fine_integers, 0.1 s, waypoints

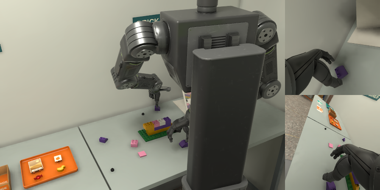R 142 42 91, 0 0 -100, 37 93 0, 54, tips 12 6 105, 20 73 106, 5 73 105, -9 34 55, -18 33 50. L 564 17 48, 0 0 -100, -96 29 0, 55, tips 12 -5 104, 19 -73 105, 5 -73 105, -8 -34 56, -18 -33 50. Base. Camera -761 405 817, 86 -20 -46, -24 -97 -3
14191,4177,9107,5935,30820,63,5442,1223,568,10467,2023,7284,10567,509,7257,10532,-863,3383,5537,-1827,3328,4958,56369,1727,4752,-18696,25238,-49,5507,1213,-508,10442,1945,-7292,10510,475,-7258,10505,-836,-3403,5552,-1790,-3309,5022,0,0,0

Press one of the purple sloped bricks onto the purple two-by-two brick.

14193,4100,9146,6033,30824,-18,5518,1256,479,10461,2028,7288,10565,512,7275,10534,-871,3382,5397,-1800,3330,4961,56469,1711,3473,-18532,25371,-27,4480,1213,-1008,10442,1945,-6692,10510,575,-6758,10505,-837,-3402,5555,-1752,-3224,4944,26,5,1
